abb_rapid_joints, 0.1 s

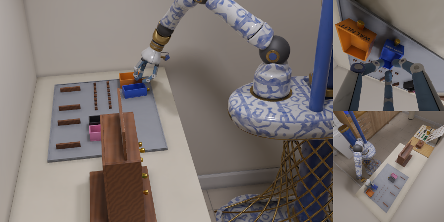R joints 23 48 -27 96 -109 -40 -8, 538 -334 886, 47 2 -88, -2 100 1, 23, tips 0 -20 146, 17 10 147, -17 10 146. Torso joints 558. Base. Camera 634 1663 1871, -9 -86 -50, -99 12 -3
MoveAbsJ [23.5,47.7,-27.4,96.1,-108.5,-40.3,-8.0], vmax, fine, tool0;
g_MoveTo 23.5;
Set_thumb [0.0,-20.0,146.5];
Set_index [16.7,9.5,146.7];
Set_middle [-17.3,9.9,146.1];
Set_torso [558.0];
Set_base [0.0,0.0,0.0];

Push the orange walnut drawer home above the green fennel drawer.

MoveAbsJ [27.9,52.1,-27.8,88.0,-108.9,-44.1,-7.7], vmax, fine, tool0;
g_MoveTo 24.1;
Set_thumb [0.0,-20.8,146.8];
Set_index [16.4,9.8,146.4];
Set_middle [-17.4,9.9,146.0];
Set_base [-0.1,0.1,0.0];
